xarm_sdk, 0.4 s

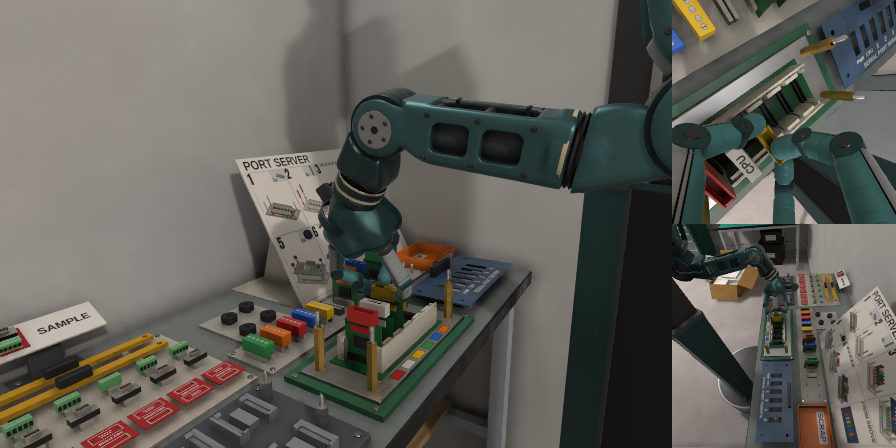R 142 -241 106, -46 -27 -84, -82 49 29, 23, tips 0 -27 152, -2 -1 138, -26 15 152. Base. Camera 415 270 320, -35 -91 -22, -93 37 -3
arm.set_servo_cartesian([141.8, -241.5, 106.1, 161.1, -26.7, -112.0])
arm.set_gripper_position(134)
arm.move_thumb(0.0, -27.3, 152.0)
arm.move_index(-2.4, -1.4, 138.3)
arm.move_middle(-25.8, 14.9, 152.0)
base.move(0.0, 0.0, 0.0)

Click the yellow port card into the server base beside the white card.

arm.set_servo_cartesian([140.3, -241.9, 88.6, 161.0, -26.6, -112.0])
arm.set_gripper_position(48)
arm.move_thumb(0.0, -0.3, 139.0)
arm.move_index(-2.3, -1.3, 138.3)
arm.move_middle(8.1, -4.5, 132.0)
